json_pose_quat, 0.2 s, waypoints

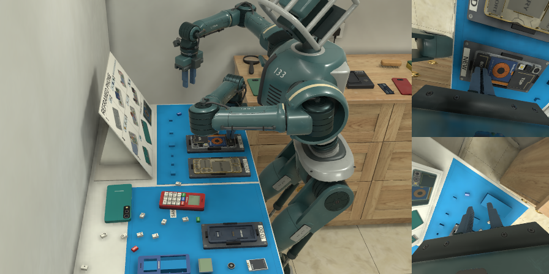R 367 -337 130, 0 0 -100, -71 -71 0, 30. L 229 -106 39, 0 0 -100, 100 1 0, 4. Base. Camera 465 1321 1032, -8 -82 -57, -100 8 3
{"right": {"position": [0.367, -0.337, 0.130], "rotation": [0.002, 0.923, -0.384, 0.001], "gripper": 0.030}, "left": {"position": [0.229, -0.106, 0.039], "rotation": [0.001, -0.705, -0.709, 0.001], "gripper": 0.004}, "base": [0.000, 0.000, 0.000]}

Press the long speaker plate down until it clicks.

{"left": {"position": [0.229, -0.104, 0.034], "rotation": [0.002, -0.705, -0.709, 0.001], "gripper": 0.000}}
